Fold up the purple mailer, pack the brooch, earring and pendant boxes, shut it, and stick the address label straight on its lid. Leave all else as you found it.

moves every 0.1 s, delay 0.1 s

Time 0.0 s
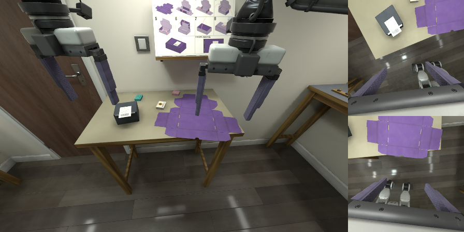C540 R534553316500600500599500485128e594498273 L439547326500600500599500485128e391486268

hold
B502500496
B506500487
B513500474
B519499462
R502501501 L502501502 B525499450
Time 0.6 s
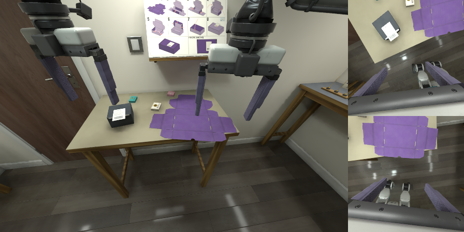C540 R534553317500600500599500485128e594498274 L440547326500600500599500485128e391487266

B529498441
B533498434
B536498429
B537498425
B537497425
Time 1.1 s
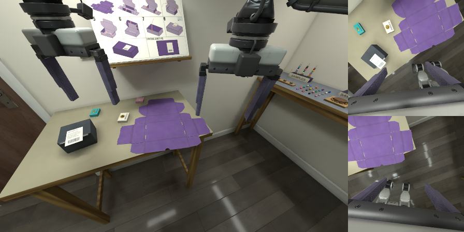C540 R535553316500600500599500485128e593498274 L440547326500600500599500485128e390486263

L501499500 B536497427
B533498431
B530498438
B526499446
B522499456
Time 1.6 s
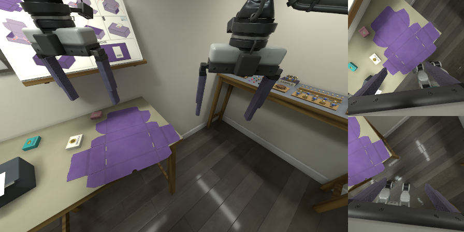C540 R535553316500600500599500485128e593498273 L440547326500600500599500485128e391486265

L499500499 B516499468
B510500481
R499499499
R498499499 L498500498 B502500507
B504500520
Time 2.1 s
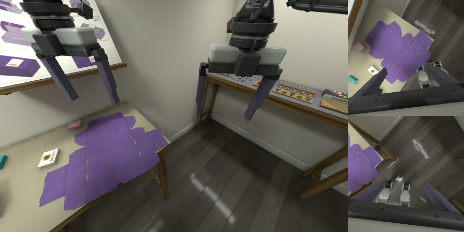C540 R534553316500600500599500485128e595498273 L440547326500600500599500485128e392486269

B507500533
R499501502 L499500501 B510500544
B513501554
L499500500 B516501562
R499500501 B517501569
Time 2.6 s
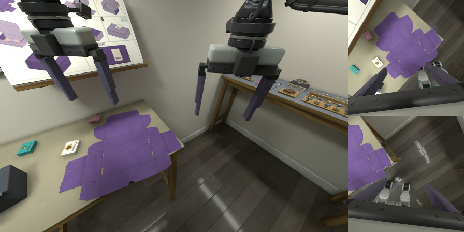C540 R534553317500600500599500485128e596498270 L439546326500600500599500485128e392487270

B518501573
B518501575
L499500499 B517501575
B517501572
B516501567
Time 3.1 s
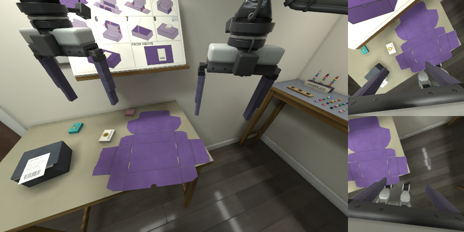C540 R534553317500600500599500485128e595498270 L439547325500600500599500485128e392487270

B514501560
B512501551
R500500499 L501499500 B509501540
B506500528
R501500499 B504500516
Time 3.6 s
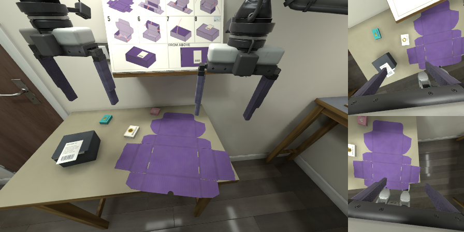C540 R534553317500600500599500485128e595498272 L439547326500600500599500485128e392487269

R502500499 L502500500
hold
hold
hold
hold
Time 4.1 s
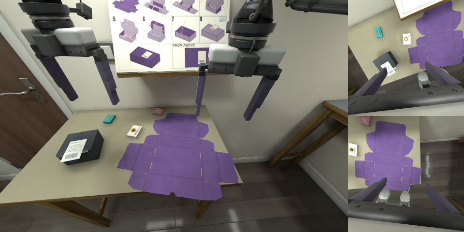C540 R534553316500600500599500485128e594498273 L440547326500600500599500485128e391486268

hold
R499500499500500501500
R495501497499502503500
R490503494497504506500
R484504491495506509500
R479504487494508512500e507505499
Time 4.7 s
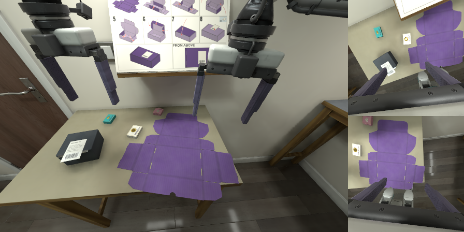C540 R531554315493600497598506481128e595499273 L440547326500600500599500485128e392486268

R473502483491510515500e509505497
R468499480488513518500e510508498
R464495478485516520500e513512498
R462488477482519522500e515513497
R460480477478522523500e516515496
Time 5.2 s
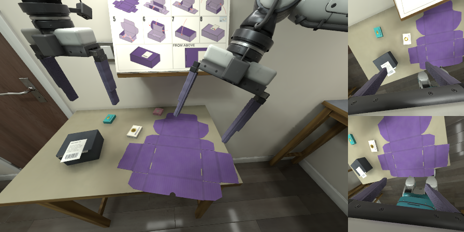C540 R514553304460590482584528454128e600503272 L440547326500600500599500485128e391487268

R460472478473524524500e517517495
R463463482468526524500e518518494
R468455489463527524500e518517492
R474449497458528524500e518519491
R482445507453528524500e519522490
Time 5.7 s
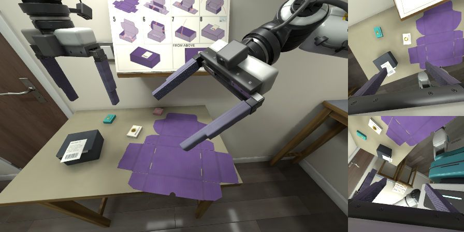C540 R495534295416548472538513408128e609511269 L440547326500600500599500485128e391486268

R492445518448527524500e519521488
R503450530444526523500
R513459540441524522500
R523471547438522523500
R531487552435520523500
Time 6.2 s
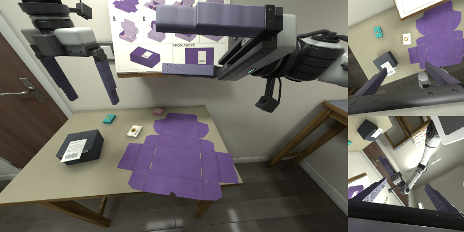C540 R495508310400491503505427432128e619522262 L440547326500600500599500485128e391486268

R536504553434518523500
R539522549434517523500
R540539542434516523500
R539553531435515522500
R536563518437514521500
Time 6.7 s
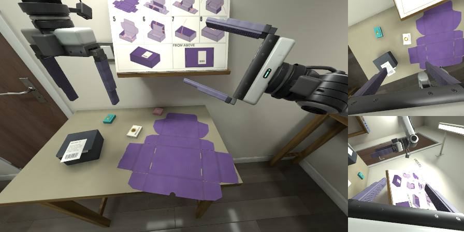C540 R515519336417488554539418541128e628532251 L440547326500600500599500485128e391486268

R532570504439514520500e510512478
R527573490441514519500e509513479
R521573476443513517500
R516568466447512515500
R511561457450512513500
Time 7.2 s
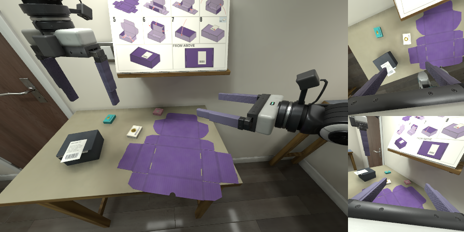C540 R530557331430532564570512570128e633538239 L440547326500600500599500485128e391487268

R507552452454511511500
R505544450458509509500
R503536450462507507500
R501527452467506505500
R500520457472505504500e501505490
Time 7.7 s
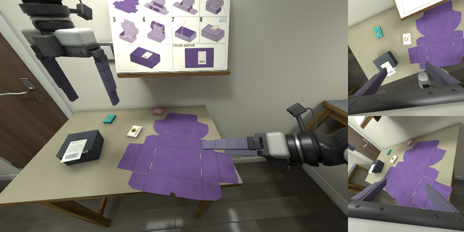C540 R534582305431562537572566522128e635539229 L440547326500600500599500485128e391487268

R500514464477504503500
R500510471482503502500
R500506479488502501500
R500503488493501500500
R500501496497500500500
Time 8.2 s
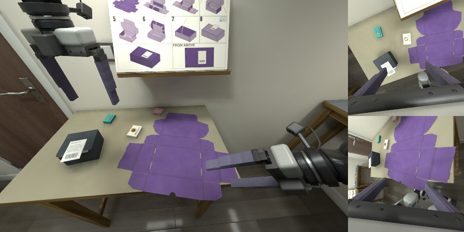C540 R534588288430569519569572493128e636540224 L440547326500600500599500485128e392486268

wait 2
R500500500
hold
L497499500500499500500
L494498500501497500500
L490497499502495500500
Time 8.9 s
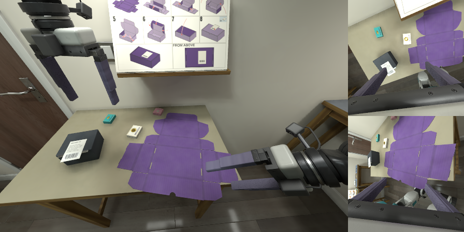C540 R534588288430570518569572492128e636540224 L439546326500600500599500486128e391487268

L487497498502494500500
L484497498502493500500e492501488
L482496498503492499500e491501485
L479496497503490499500e488503483
L476497495503488498500e486506482
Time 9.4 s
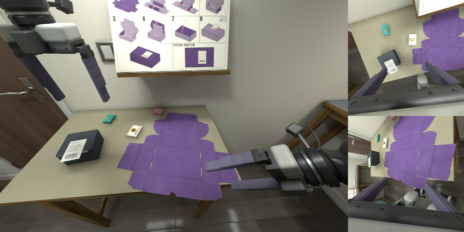C540 R534588288430569518569572492128e636540224 L432545325501600504600500498128e387487262

L475498494503487498500e484509481
L474500493502487497500e483512481
L474504492502486496500e482515480
L475508492502486495500e481519480
L477512491501486494500e481524482
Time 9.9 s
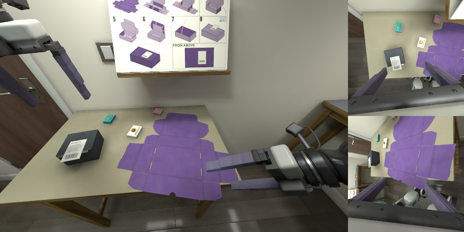C540 R534588288430569518569572492128e636540224 L418545321505599510597493522128e377494251

L481517491500486493500e481529484
L487522492500487492500e482534488
L494526494499489491500e483538492
L502530495498491490500e486541498
L511531497497493490500e489543504
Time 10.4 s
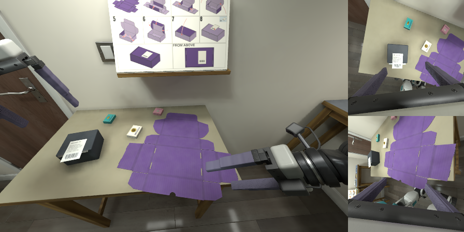C540 R534588288430569518569572492128e636540224 L409555317517598514587479545128e367512244

L521530499497496490500e493543511
L531529501497498491500e496542517
L539526502497500492500e502542523
L545521502498503493500e506539530
L551516502499505494500e511532535
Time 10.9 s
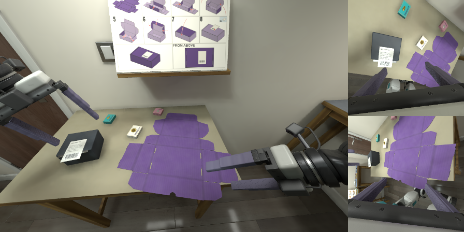C540 R534588288430570518569572492128e636540224 L423571317533594510578466553128e364535251

L556511501500506496500e515527538
L558506499501508498500e519520541
L558503496502510500500e523511543
L557500493504510502500e525503543
L554498490505510503500e529497542
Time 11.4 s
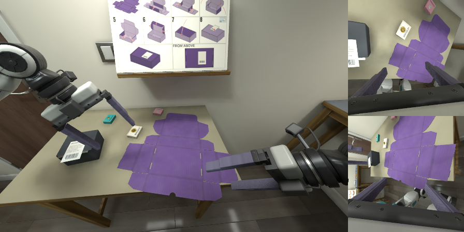C540 R534589288430570518569571492128e636540224 L453577317539592505583462542128e373549272

L549496488507511505500e531491540
L544497487508511506500e532483536
L539498486509510507500e532479532
L534498486510509508500e534474529
L528499486511508508500e533470523
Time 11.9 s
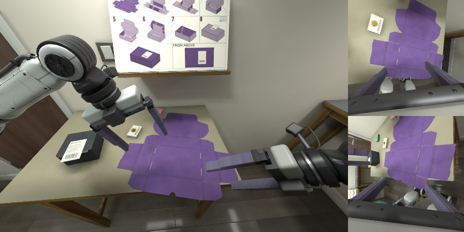C540 R534588288430570518569571492128e636540224 L479575310530595511593468519128e391542294

L522500487511508509500e532470519
L516500490511507509500e531468514
L512501492512506509500e528470511
L509502494512505508500e527471507
L506501496511504508500e525471504
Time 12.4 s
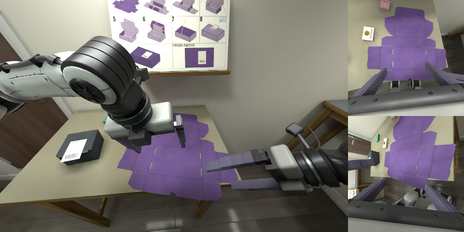C540 R534588288430570518569572492128e636540224 L490576304515595529599484501128e409525304

L503501498510504507500e523473500
L501501500509503507500e519476499
L499501500508502506500e517479498
L498500501508502505500e515482497
L498500501507502504500
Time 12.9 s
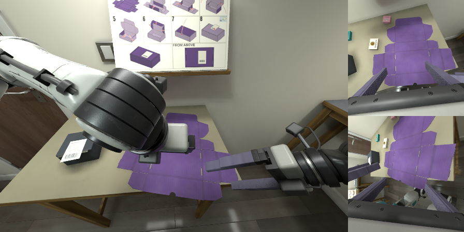C540 R534588288430570518569572492128e636540224 L492576303505589546600498493128e421511305

L499500501505501503500e510489498
L499499502503501502500
hold
L499500500500500501500
hold
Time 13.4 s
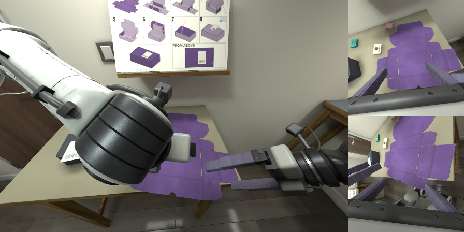C540 R534588288430570518569572492128e636540224 L491576304501585553599504491128e425506304

hold
R498504497501501502460 L502514513501500499472
R496508493502501504460 L503528526502501498500e492519506
R496510492502501506460 L503534530502502498500e491522506
R497510493502501506500 L503533529e492522506
